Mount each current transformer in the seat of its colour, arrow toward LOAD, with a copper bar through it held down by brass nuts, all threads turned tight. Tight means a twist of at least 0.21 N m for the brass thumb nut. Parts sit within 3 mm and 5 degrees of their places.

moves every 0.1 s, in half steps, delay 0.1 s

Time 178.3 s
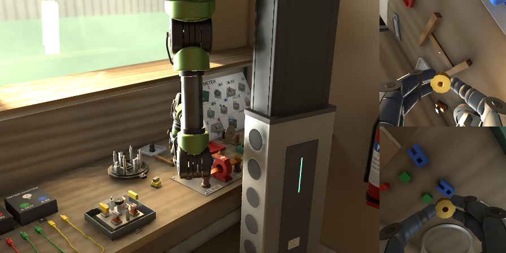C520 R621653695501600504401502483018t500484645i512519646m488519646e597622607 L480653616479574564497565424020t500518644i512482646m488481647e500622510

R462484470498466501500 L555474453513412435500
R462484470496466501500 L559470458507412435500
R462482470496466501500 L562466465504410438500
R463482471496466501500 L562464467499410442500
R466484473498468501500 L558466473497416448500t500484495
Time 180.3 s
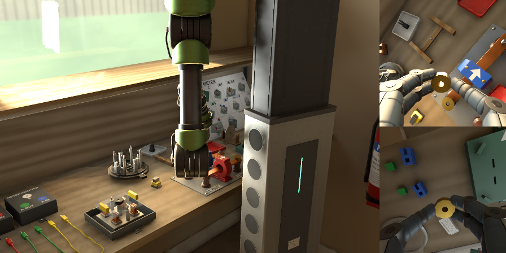C520 R608643685499600501416499445019t500483645i512519646m488519646e595621596 L500638602474587543592535485020t500519645i512482646m488481646e498617501

R499432498e500442504 L501432497e500444504
R499432498e500442504 L499434498e500444504
R499440498e500442500 L499442498e500442500
R501442497e500442500 L499442498e500442500
R501442497e500442500 L501442497e500442500
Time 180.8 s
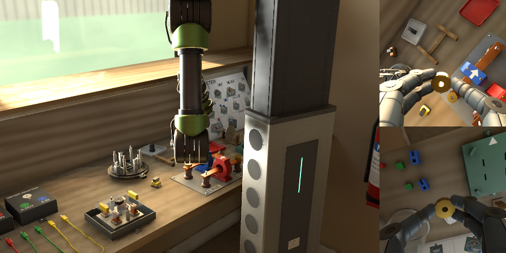C520 R608630685499600501416499445019t500483645i512519646m488519646e595610596 L500626602474587543592535485020t500519645i512482646m488481646e498606501

R501440497e500442500 L501440497e500442500
R501440497e500442500 L501442497e499442498
R501440497e500442500 L501440497e500442500
R499440498e500442500 L501440497e500442500
R499440498e500442500 L501440497e500442500
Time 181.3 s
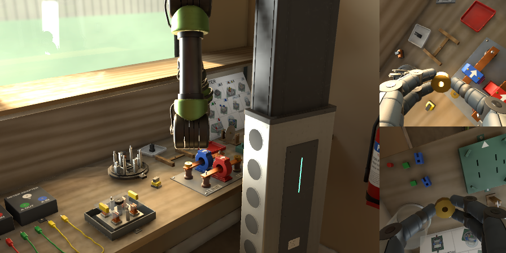C520 R608619685499600501416499445019t500483645i512519646m488519646e595598596 L500615602474587543592535485020t500519645i512482646m488481646e498594501

R499440498e500442500 L499440498e500442500
R501440497e500442500 L499442498e500442500
R501442497e500442500 L499442498e501442497
R501442497e500442500 L500444496e499442498
R500442496e500442500 L500442496e499442498
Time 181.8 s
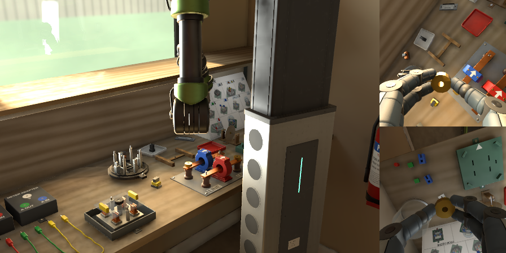C520 R608608686499600501416499445019t500483645i512519646m488519646e595587596 L500603603474587543592535485020t500519645i512482646m488481646e498583502

R500440496e500442500 L500442496e500442500
R499442496e500442500 L501442497e500442500
R499448498e499442498 L501448497e500442496
R499460498e500448496 L499460498e500444494
R501472497e500464496 L499474498e500460494
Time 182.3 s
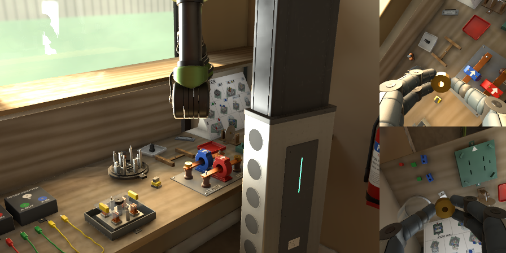C520 R608597685499600501416499445019t500483645i512519646m488519646e595576596 L500593602474587543592535485020t500519645i512482646m488481646e498572501

hold
hold
hold
L501496497
Rt500516494i500485494m500485494
hold
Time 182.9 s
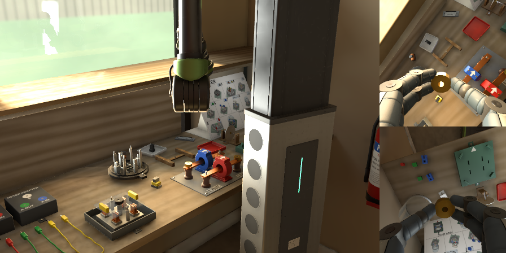C520 R608595685499600501416499445019t500483645i512519646m488519646e595571595 L500590602474587543592535485020t500519645i512482646m488481646e498567500

hold
R479510480500486500500 L503512490500492494500
R458524463500472500500 L505526481498482488500
R430542441499454498500 L510544470496470480500
R414550428501442497500 L511556463495462476500
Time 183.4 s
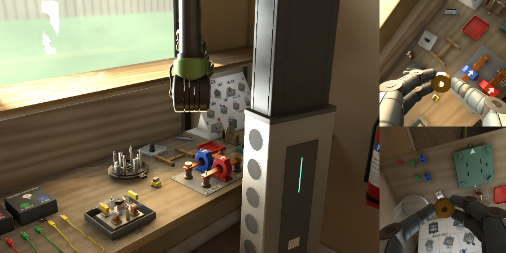C520 R605597683499600500421499439018t500483645i512518646m488518646e594571592 L500593601475588541594532489020t500519645i512482646m488481646e498566499

R404558419501436497500 L513562463494458474500
R401560416499434498500 L514566460494456474500
R399562417499432498500 L515568462494454474500
R399562417499432498500 L515568462493454477500
R399562417498432501500 L516568464491454478500
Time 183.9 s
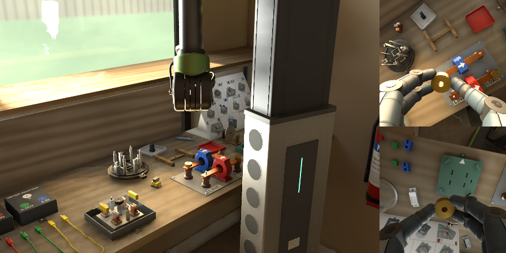C520 R586609668501600500454501411018t500483645i512518646m488518646e597571572 L503605594480593531597515516020t500519645i512482646m488481646e499562490

R399562417498432501500 L515568462491454478500
R399564417498432501500 L515568462492452480500
R399564417498432501500 L515566462490452480500
R401564416498432501500 L515566462491452482500
R399564417496432501500 L515568462489452483500
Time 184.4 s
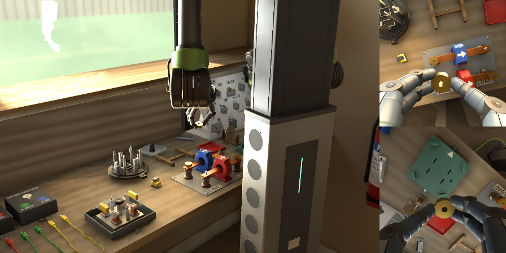C520 R566621652503600500498500400018t500483645i512518646m488518646e607568561 L506619587486597519589504546020t500519645i512482646m488481646e497559483

R399564417496432500500 L516568464490452485500
R397564418496430500500 L516568464488452485500
R397564418496430500500 L516568464488452485500
R398566420496430501500 L514570464487450488500
R398566420494430502500 L516570464487450488500
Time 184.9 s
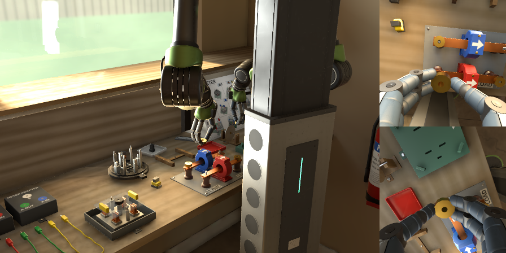C520 R546634636504600499544497410018t500483645i512518646m488518646e616567564 L509633579492599507569501572020t500519645i512482646m488481646e492557480

R401568423494430502500 L514572464486452491500
R414568433494438500500 L514572469488458492500
R430564448494450502500 L510568477491466493500
R455546466494468502500 L507548484494478496500
R476526483 L505526492
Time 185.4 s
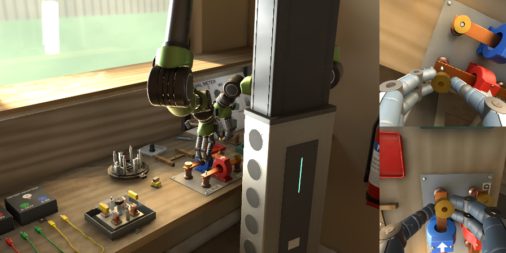C520 R529647623505600498576495436018t500483645i512518646m488518646e615569573 L511647573497600497546504589020t500519645i512482646m488481646e485557482

hold
hold
L502500499
hold
Lm500517493
hold
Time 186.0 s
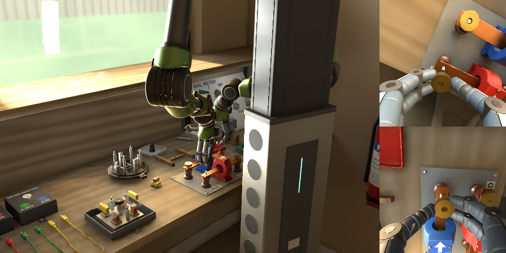C520 R527649621504600497579495439018t500483645i512518646m488518646e613570574 L512649572498600496543505590020t500519645i512482646m488481646e484558483

R501500502 L501500502
R501502502
hold
hold
hold
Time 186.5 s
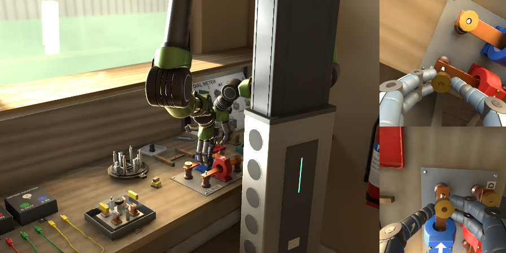C520 R527649622504600497579495439018t500483645i512518646m488518646e613570574 L512649572498600496543505590020t500519645i512483646m488482646e484558483

R502512499 L500514500
R501524497 L500526500
R501532497 L500534500
R500532500 L500534500
R500528500 L500530500
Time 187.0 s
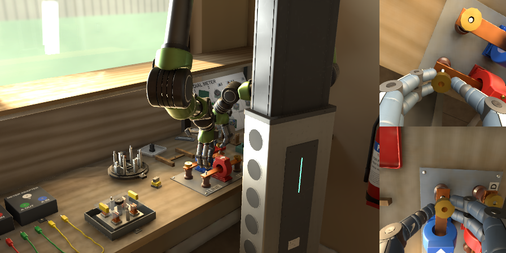C520 R527653621504600497579495439018t500483645i512518646m488518646e612570575 L512653572498600496543505590020t500519645i512483646m488482646e485558484

R500524500 L502526499
R500522500 L502522499
R500520500 L502520499
R502516499
hold
